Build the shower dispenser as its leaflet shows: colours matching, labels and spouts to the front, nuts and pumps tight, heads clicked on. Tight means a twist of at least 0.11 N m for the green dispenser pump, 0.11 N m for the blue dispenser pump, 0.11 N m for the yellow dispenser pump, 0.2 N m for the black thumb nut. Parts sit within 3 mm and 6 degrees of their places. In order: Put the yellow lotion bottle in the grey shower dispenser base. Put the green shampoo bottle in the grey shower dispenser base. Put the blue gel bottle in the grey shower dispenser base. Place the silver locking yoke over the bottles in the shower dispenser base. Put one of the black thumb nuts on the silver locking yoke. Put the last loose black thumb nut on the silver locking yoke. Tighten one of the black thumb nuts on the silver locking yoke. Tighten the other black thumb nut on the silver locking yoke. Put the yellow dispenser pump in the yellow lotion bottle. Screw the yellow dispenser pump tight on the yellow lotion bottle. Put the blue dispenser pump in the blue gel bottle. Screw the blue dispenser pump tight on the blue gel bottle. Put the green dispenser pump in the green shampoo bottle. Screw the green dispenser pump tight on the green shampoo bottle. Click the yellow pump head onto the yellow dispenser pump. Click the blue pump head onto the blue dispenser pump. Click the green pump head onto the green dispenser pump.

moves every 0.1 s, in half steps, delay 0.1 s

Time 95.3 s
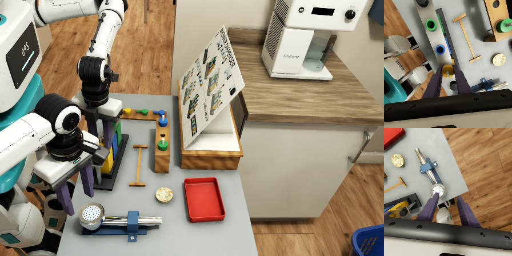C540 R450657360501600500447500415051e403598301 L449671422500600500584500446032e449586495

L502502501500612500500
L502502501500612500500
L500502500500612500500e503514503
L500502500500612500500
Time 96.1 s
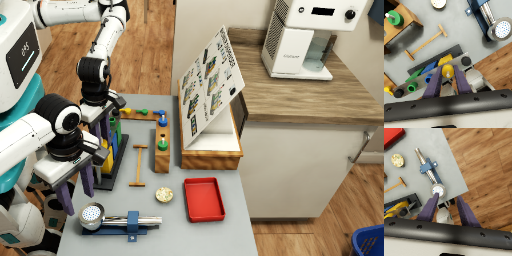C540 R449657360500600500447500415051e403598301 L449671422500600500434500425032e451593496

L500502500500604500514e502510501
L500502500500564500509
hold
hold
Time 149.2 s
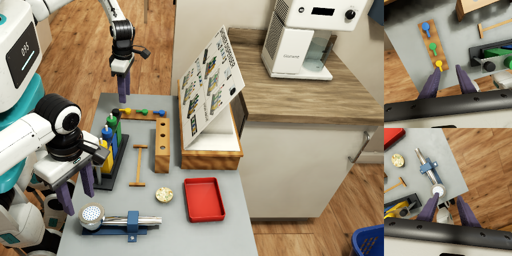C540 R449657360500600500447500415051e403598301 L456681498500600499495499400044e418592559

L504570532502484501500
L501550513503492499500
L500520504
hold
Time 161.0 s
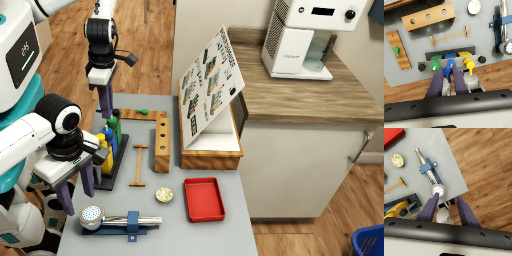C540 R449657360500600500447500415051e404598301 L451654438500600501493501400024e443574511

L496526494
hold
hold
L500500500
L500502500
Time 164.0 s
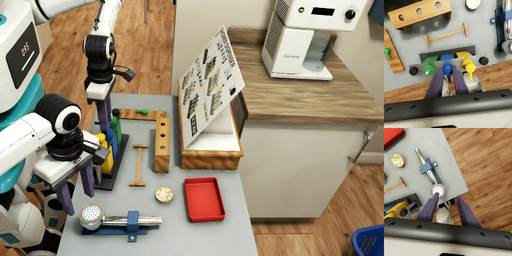C540 R450657360500600500447500415051e403598301 L450663437500600500492500400024e445578510

hold
hold
hold
L500486500e494484500
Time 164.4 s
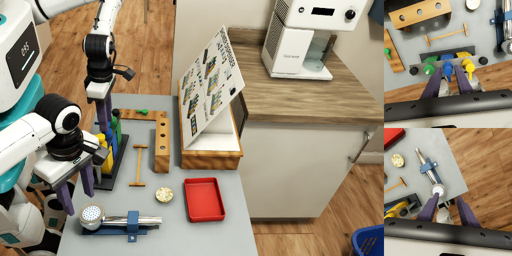C540 R450657360500600500447500415051e403598301 L450662437500600500492500400036e445578510

L501456503
L507450520
L519472549500498500500
L527504574500498500508
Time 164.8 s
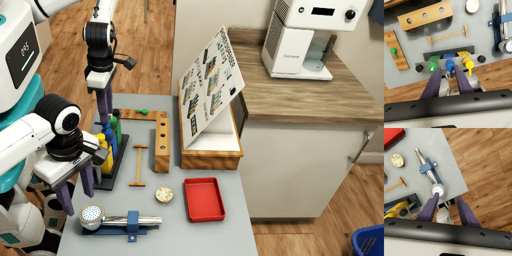C540 R449657360500600500447500415051e403598301 L452654442500600500493500400036e442574516

L534530590502496501500e483522577
L537546598502496501500e478528578
L537550598500496500500e474532578
L537550598500494500500e471534575
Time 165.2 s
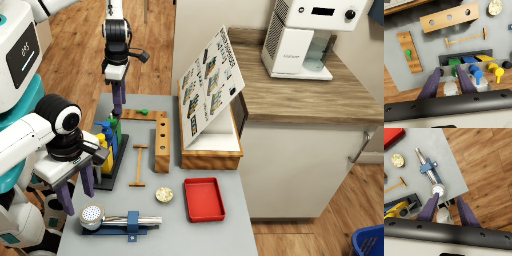C540 R450657360500600500447500415051e403598301 L460663463500600500496500400044e437581534

L537550598500494500500e468534567
L537550598503494499500e466532560
L536550600503494499500e467534553
L536552595500496500500e467532547
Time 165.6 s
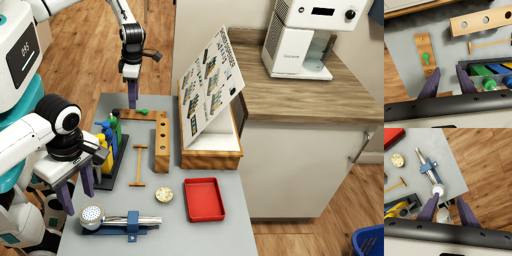C540 R450657360501600500447500415051e403598301 L468674485500600500500500400044e430588547

L535562588500496500500e475532535
L527564570
L517560542
L507542518
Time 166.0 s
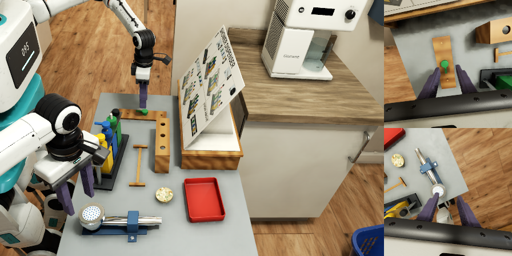C540 R450657360500600500447500415051e403598301 L473688501499600500502500400044e426596553

L501518507
hold
L500500500
hold
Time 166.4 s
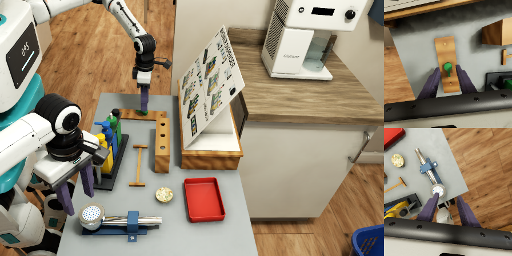C540 R450657360500600500447500415051e403598301 L474690502500600500502500400044e426597553

L501510498
L501530498500504500500
L500542500
L500538500500502500500
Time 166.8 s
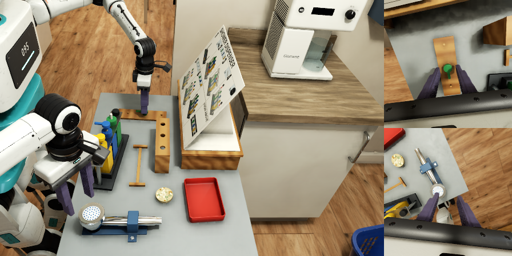C540 R450657360500600500447500415051e403598301 L474696501500600500500500400044e427600552

L500524500501502498470
L500510500
L500502500
hold
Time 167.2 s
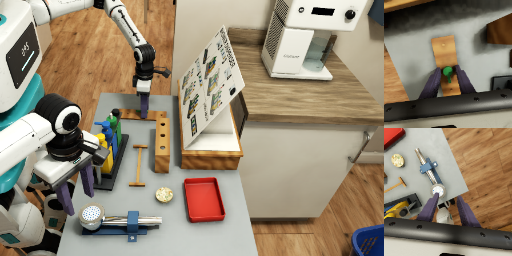C540 R450657360500600500447500415051e403598301 L474699502500600500499500400025e428601552

hold
hold
L499480497
L498446495e491470505
L490422476e497456497
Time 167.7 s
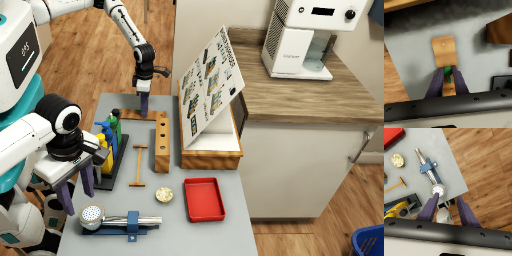C540 R450657360500600500447500415051e403598301 L474696501501600500499500400024e427598553

L477414451
L467416430501502503500
L460424418501504503500
L457428412499504502500
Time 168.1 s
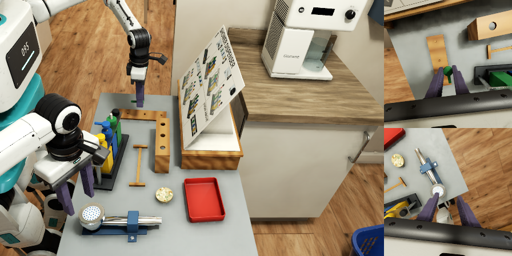C540 R450657360500600500447500415051e403598301 L468677489501600501499501400024e429589548

L455430410499504502500e526456453
L457430411499504502500e526452444
L460430409499504502500e525456441
L458440413499504502500e524462438
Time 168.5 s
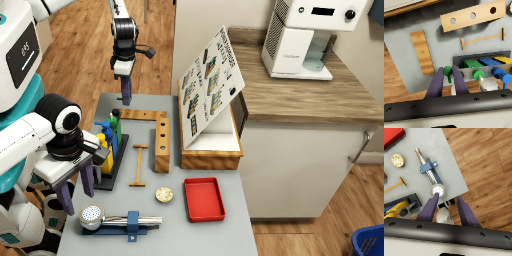C540 R449657360500600500447500415051e404598301 L459661469500600501496501400024e435579536

L459456416e521464435
L469484435
L485520463
L495530487
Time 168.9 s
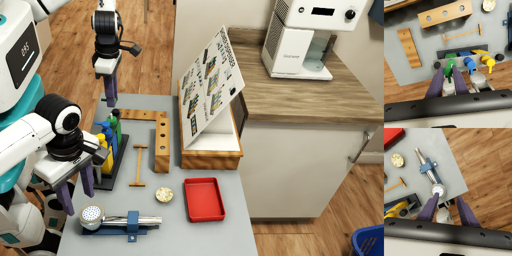C540 R449657360500600500447500415051e404598301 L451654453500600501494501400024e439575525

L497518497498502499500
hold
L500500500
hold
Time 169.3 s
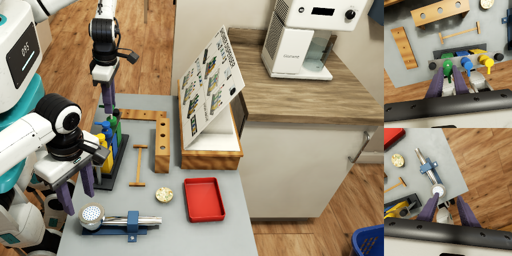C540 R449657360500600500447500415051e403598301 L451658452500600500493500400024e440576525

L502502501
L502506501500504500500
L502510501
L500512500500502500500
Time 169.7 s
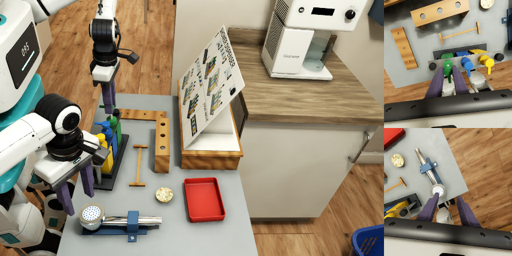C540 R450657360500600500447500415051e403598301 L451658452500600500492500400024e440577525

L501512498
L501510498
L500508500
L500510500
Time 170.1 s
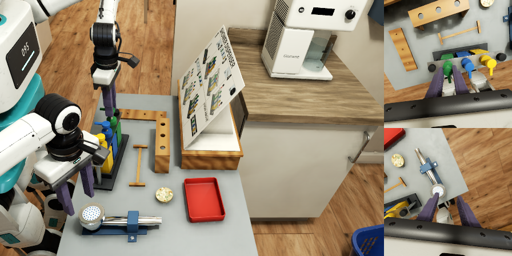C540 R450657360500600500447500415051e403598301 L451661452500600500491500400024e441578524

L500512500
L500514500
L500516500
L499518502
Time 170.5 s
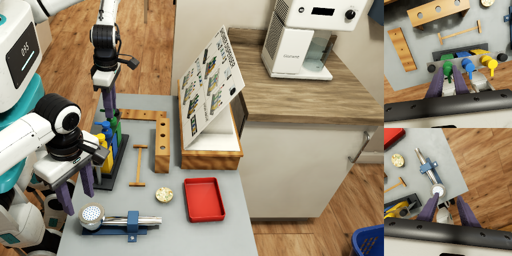C540 R449657360501600500447500415051e403598301 L451662452500600500491500400024e441579524

L499516502
L500512500
hold
hold
L500506500
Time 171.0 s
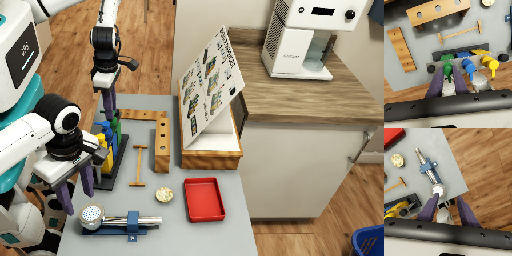C540 R449657360500600500447500415051e403598301 L451663452500600500491500400024e441579524

L499502502
L500498500
L500494500e498492499
Le498490499
hold
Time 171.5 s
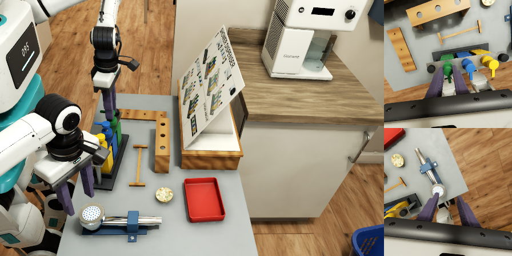C540 R450657360500600500447500415051e403598301 L451663452500600500491500400024e441578524

hold
hold
L500496500500500500515
L500496500500500500512
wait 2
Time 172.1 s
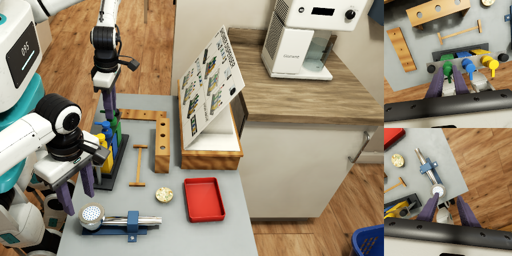C540 R450657360500600500447500415051e403597301 L451663452500600500491500400039e441578524

L499486502
L498462504
L491452520
L479456545
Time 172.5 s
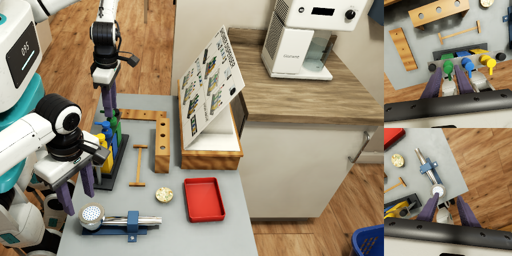C540 R450657360500600500447500415051e403598301 L451657452500600500491500400036e439575527

L469466569500500500524e454486568
L463474584e442492582
L459478591e436504586
L459480591e429512585
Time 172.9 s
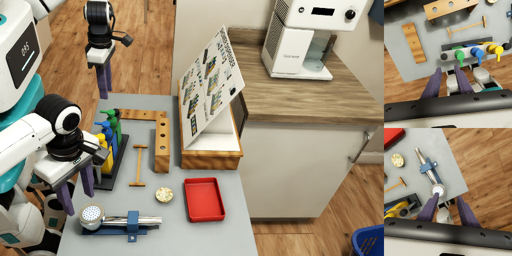C540 R449657360500600500447500415051e403598301 L444650468501600499491499400042e426574544

L463484582e431516571
L471488564
L484492539
L494496515
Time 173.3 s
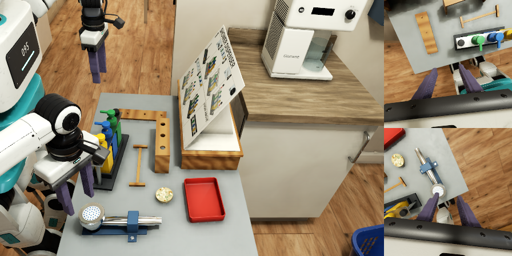C540 R449657361500600500447500415051e403598301 L436646484501600499491499400060e413578557

hold
L500500500
hold
hold
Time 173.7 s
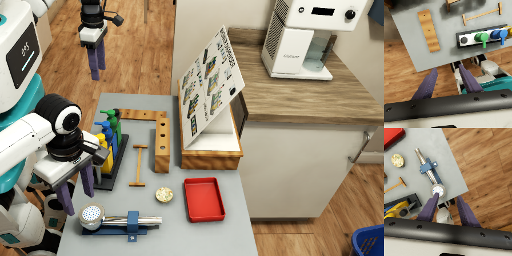C540 R450657360500600500447500415051e403598301 L436646485500600500491500400060e413578557

hold
hold
hold
hold
